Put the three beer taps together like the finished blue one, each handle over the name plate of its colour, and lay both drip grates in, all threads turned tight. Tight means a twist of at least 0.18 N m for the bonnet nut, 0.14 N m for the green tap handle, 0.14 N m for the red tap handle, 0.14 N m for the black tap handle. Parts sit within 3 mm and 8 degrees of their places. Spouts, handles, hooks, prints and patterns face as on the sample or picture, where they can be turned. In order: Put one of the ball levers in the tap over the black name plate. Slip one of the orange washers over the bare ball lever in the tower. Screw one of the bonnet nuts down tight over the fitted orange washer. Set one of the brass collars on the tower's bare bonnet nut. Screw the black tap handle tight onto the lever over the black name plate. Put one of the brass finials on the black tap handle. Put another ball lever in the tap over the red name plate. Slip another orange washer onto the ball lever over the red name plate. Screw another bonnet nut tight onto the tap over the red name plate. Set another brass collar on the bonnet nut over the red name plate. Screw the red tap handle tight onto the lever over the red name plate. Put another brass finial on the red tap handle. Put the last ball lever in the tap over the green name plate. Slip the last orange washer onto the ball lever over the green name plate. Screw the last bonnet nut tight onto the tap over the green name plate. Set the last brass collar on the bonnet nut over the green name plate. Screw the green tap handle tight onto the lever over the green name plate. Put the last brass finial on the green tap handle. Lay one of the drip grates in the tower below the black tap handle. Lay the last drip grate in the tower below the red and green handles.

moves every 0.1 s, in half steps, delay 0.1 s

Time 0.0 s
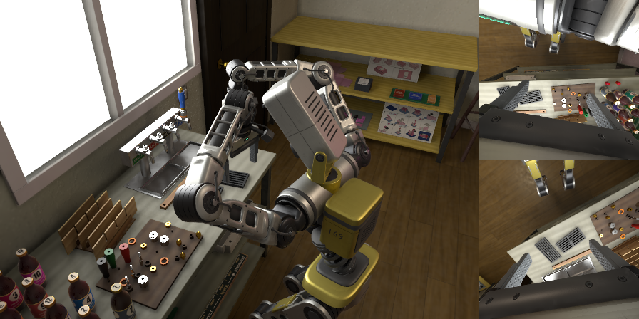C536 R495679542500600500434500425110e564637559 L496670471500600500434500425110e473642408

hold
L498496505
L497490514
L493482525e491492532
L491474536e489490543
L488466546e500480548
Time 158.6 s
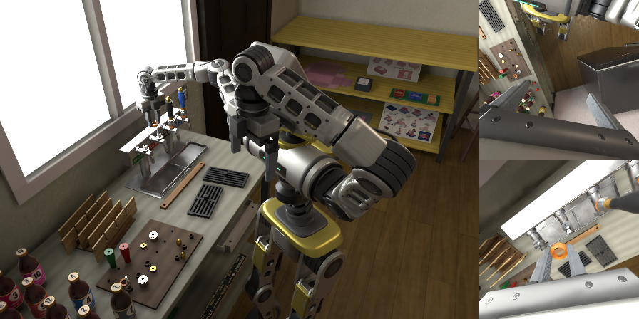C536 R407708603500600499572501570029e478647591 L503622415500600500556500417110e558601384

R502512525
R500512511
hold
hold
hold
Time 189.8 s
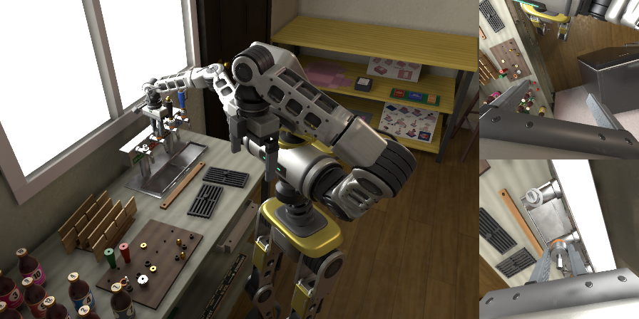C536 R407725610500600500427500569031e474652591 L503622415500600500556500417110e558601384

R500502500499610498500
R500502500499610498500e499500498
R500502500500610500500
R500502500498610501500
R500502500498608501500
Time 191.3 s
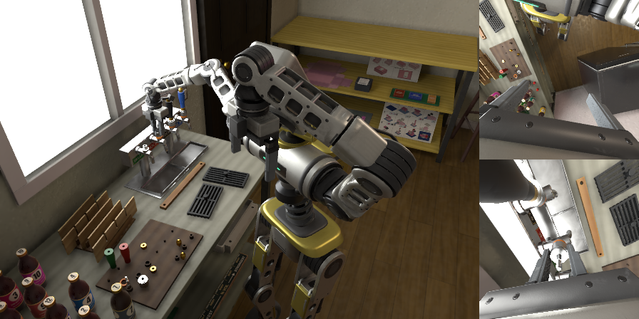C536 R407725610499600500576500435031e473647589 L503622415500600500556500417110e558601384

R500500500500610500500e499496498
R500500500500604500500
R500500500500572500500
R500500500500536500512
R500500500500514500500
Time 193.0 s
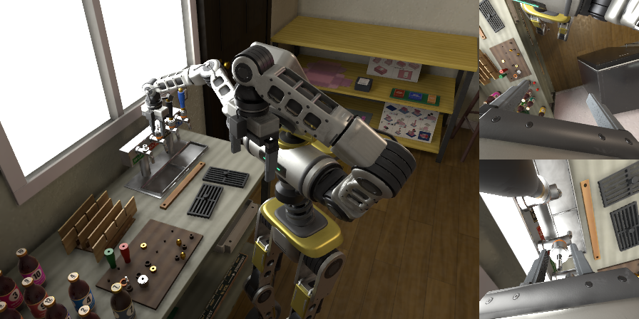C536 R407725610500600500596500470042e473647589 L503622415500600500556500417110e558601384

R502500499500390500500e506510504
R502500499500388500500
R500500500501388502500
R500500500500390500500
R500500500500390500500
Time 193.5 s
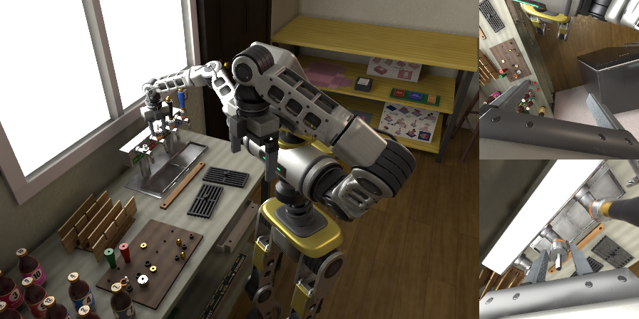C536 R407725610500600500580500560042e473649590 L503622415500600500556500417110e558601384

R500500500500388500500e503510503
R500500500500388500500
R497500499501390502500
R500500500501390502500
R501500502500390500500
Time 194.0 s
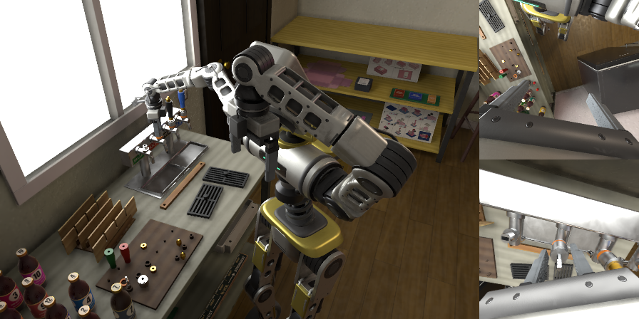C536 R407725610500600500489500599042e474650590 L503622415500600500556500417110e559601384

R500500500502390499500e501510502
R500500500502388499500
R500500500500388500500
R500500500500390500500
R500500500500390500500
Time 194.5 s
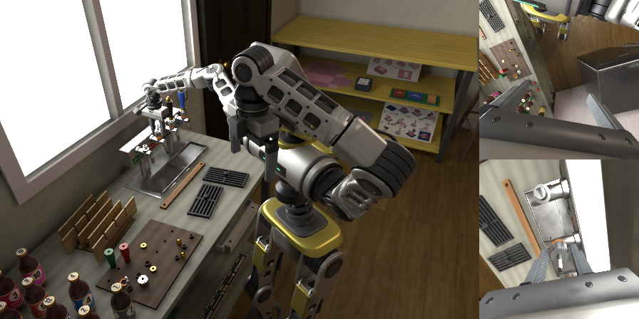C536 R407725610500600500408500540042e474652591 L503622415500600500556500417110e558601384

R500500500500388500500e505508502
R500500500500388500500
R500500500500390500500
R500500500500390500500
R500500500500396500500e503506501
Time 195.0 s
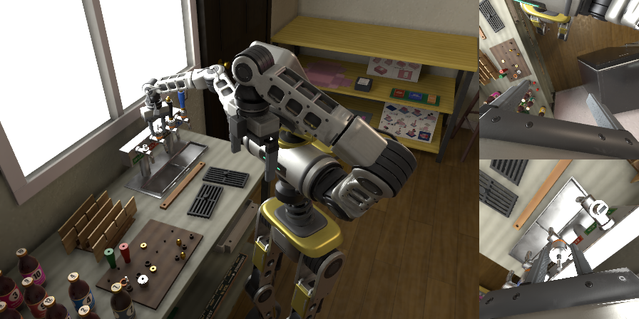C536 R407725610500600500419500441042e475653591 L503622415500600500556500417110e559601384

R500500500500436500500
R500500500500478500500
hold
R500500500500500500460
R500500500500500500460
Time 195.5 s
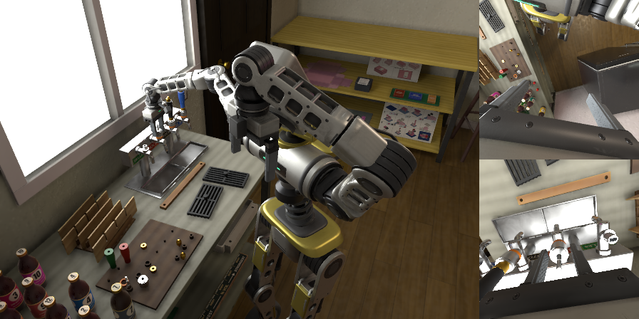C536 R407725610500600500457500410042e475654591 L503622415500600500556500417110e559601384

R500500500500500500468
hold
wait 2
R500500500500546500500
R500500500500594500500
R500500500500610500500e500500500
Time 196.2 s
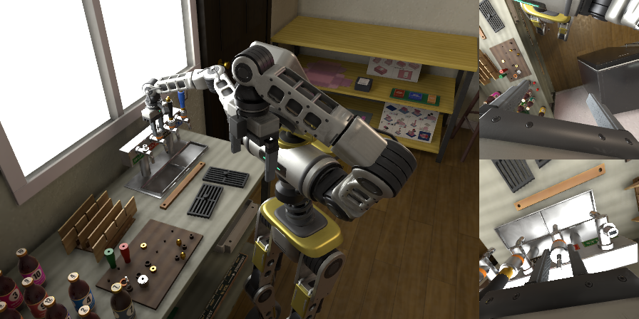C536 R407725610500600500437500422032e475653591 L503622415500600500556500417110e559601384

R500500500500610500500
R500500500500610500500
R500500500500612500500
R500500500498612501500
R500500500498612501500e500498500
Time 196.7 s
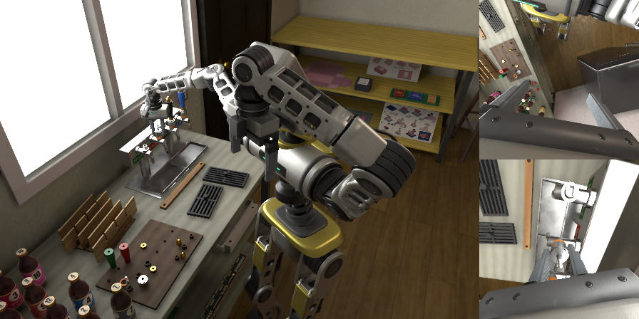C536 R407725610500600500403500525032e474652591 L503622415500600500556500417110e558601384

R500500500498610501500
R500500500500610500500
R500500500500612500500
R500500500500612500500e500500500
R500500500498610501500
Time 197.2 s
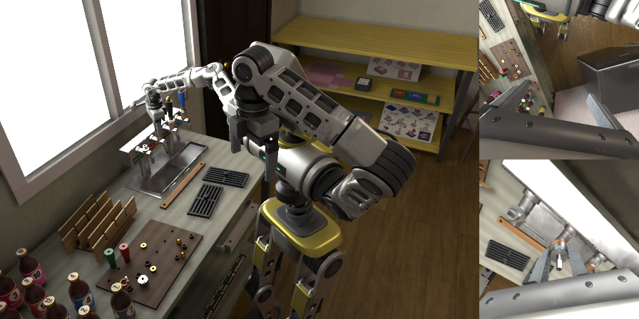C536 R407725610500600500463500593032e474650590 L503622415500600500556500417110e559601384

R500500500498610501500
R500500500498612501500
R500500500497612499500
R499500498497612499500e497500499
R499500498498612501500
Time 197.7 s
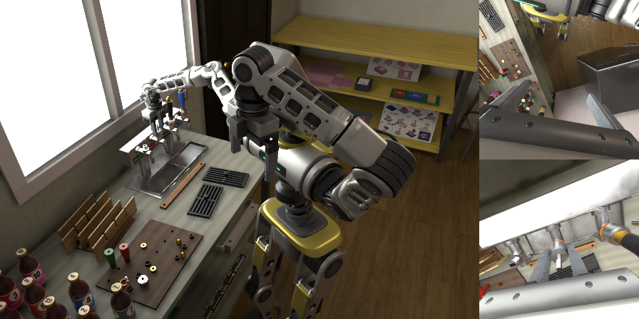C536 R407725610500600500562500578032e473649590 L503622415500600500556500417110e558601384

R499500498498610501500
R500500500498610501500
R500500500498612501500
R500500500498612501500e500498500
R500500500500612500500
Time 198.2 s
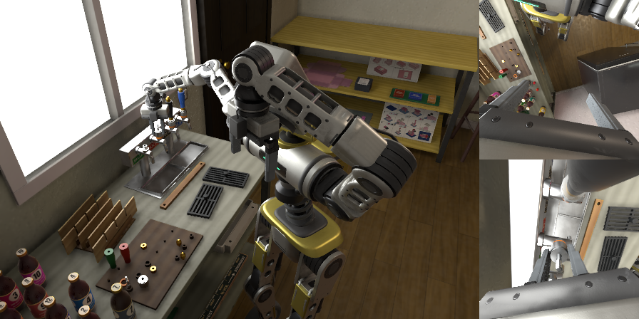C536 R407725610500600500597500475030e472647589 L503622415500600500556500417110e559601384

R500502500500610500500
R500500500500500500500
hold
hold
hold
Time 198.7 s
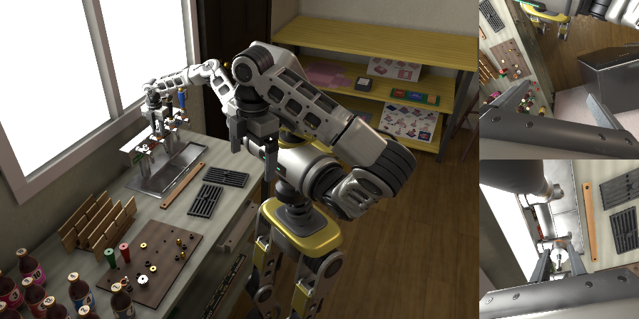C536 R407725610500600500590500456030e472647589 L503622415500600500556500417110e559601384

hold
R500500500500506500500
R500500500500544500500
R500500500500584500500e500498500
R500500500500610500500
R500500500500608500500
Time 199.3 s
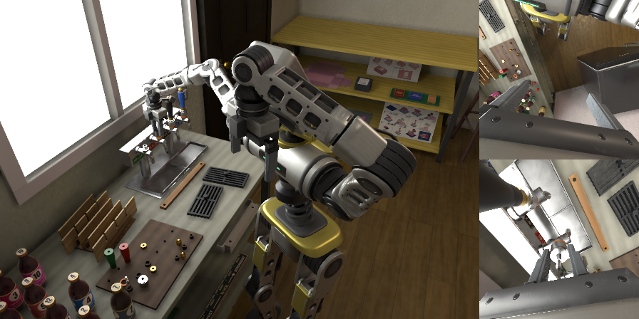C536 R407725610500600500557500418033e472646589 L503622415500600500556500417110e559601384

R500500500500572500500
R500500500500532500515
R500500500500510500500
hold
hold
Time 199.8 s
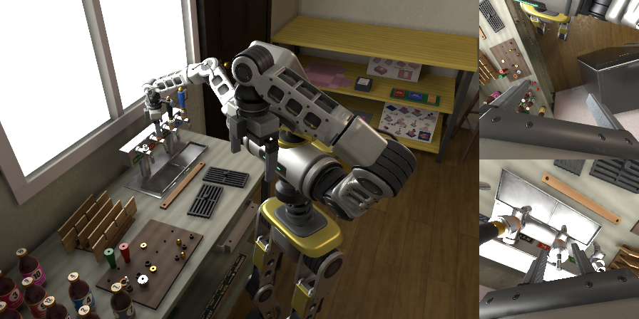C536 R407725610500600500526500403047e471645588 L503622415500600500556500417110e559601384

R500498500
R500484500
R502466499
R502446499
R502434499e516484502
R499440487500494500500e516488502
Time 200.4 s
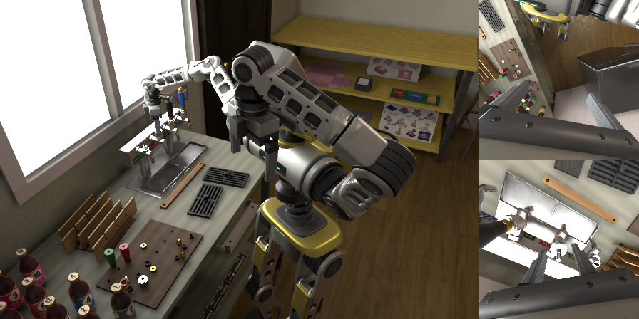C536 R407716610500600500526500403047e474642589 L503622415500600500556500417110e559601384

R498452468500488500500
R499472444500478500500
R500490425500468500500
R498504416499464498500
R498512415499464498488
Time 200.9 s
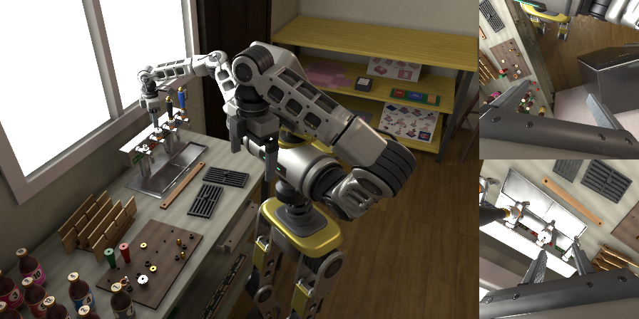C536 R407708598500600500541501409047e477638589 L503622415500600500556500417110e558601384

R497516413498462501500
R498516415498462501500
R500520416500464500500e487516501
R498524416500464500500
R498528416500464500500
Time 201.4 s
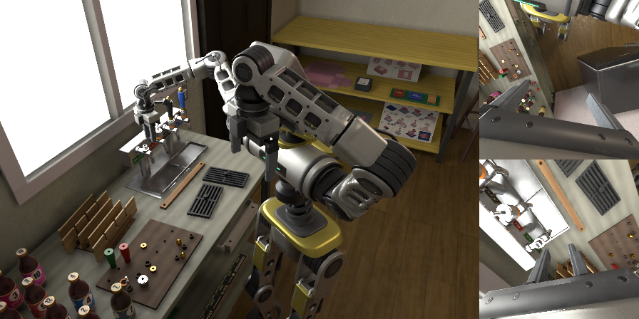C536 R407712575500600500570500429035e475639588 L503622415500600500556500417110e559601384

R499530418500464500500
R499534418498464501500
R498536421498462501500
R499540423500462500500
R500542425500464500500
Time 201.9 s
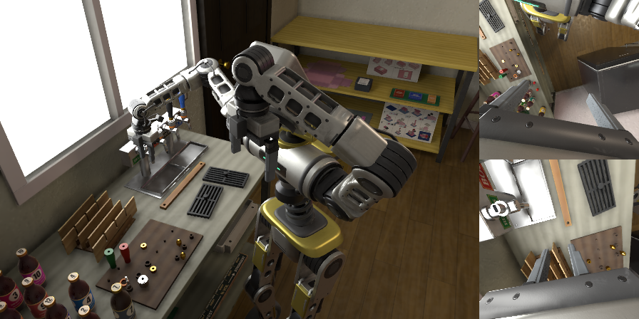C536 R406720553500600500591500458035e467646587 L503622415500600500556500417110e559601384

R498546427500464500500
R498548427500464500500
R498550427500464500500
R499550429500464500500
R498552432500464500500
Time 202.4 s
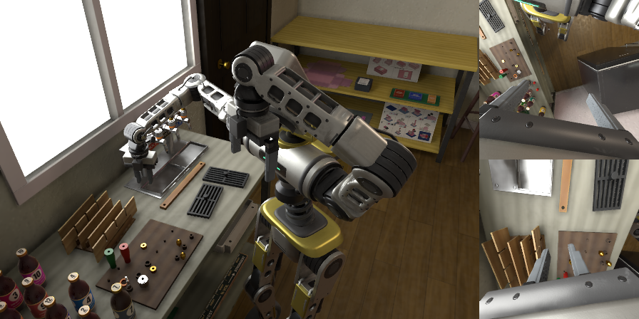C536 R406733532500600500600500491035e455659581 L503622415500600500556500417110e559601384

R499554434500464500500
R499556434500464500500
R499556434498462501500
R499556434498462501500
R500558435500464500500e473546450
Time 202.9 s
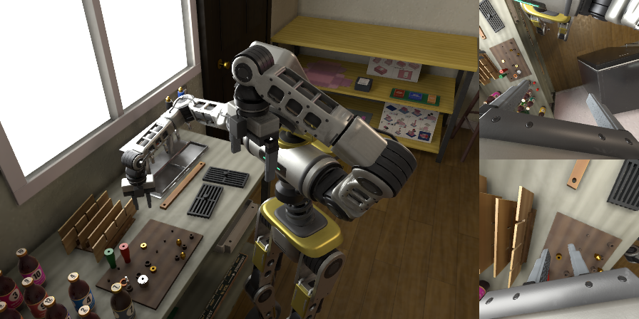C536 R406748513500600500597500526035e446675570 L503622415500600500556500417110e559601384

R498558436501464502500
R497558439501464502500
R499558451500468500500
R500552463500474500500
R501540476498484501500
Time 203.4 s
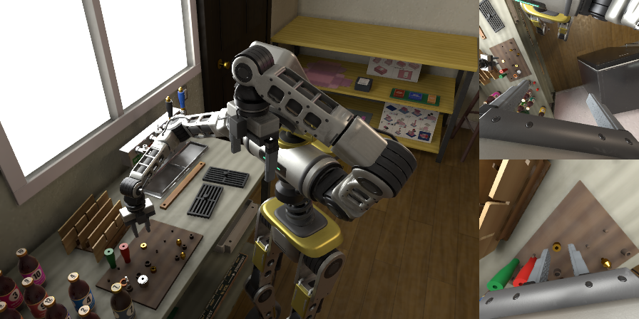C536 R406766496500600500581499559035e440689554 L503622415500600500556500417110e559601384

R502528488498492501500
R498514496
R498504501
R500500500
hold
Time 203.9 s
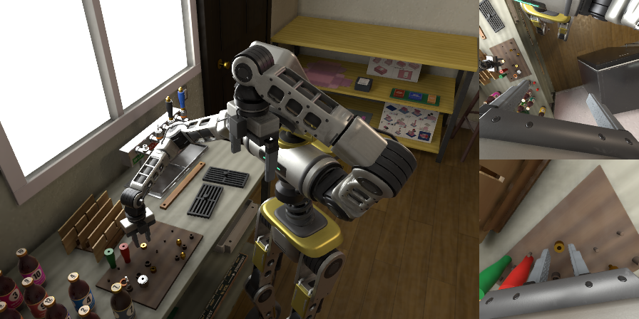C536 R406771494500600500577500563035e440691552 L503622415500600500556500417110e559601384

R500502500
R500510500
R500518500502502499500
R500520500
R500520500
R500516500
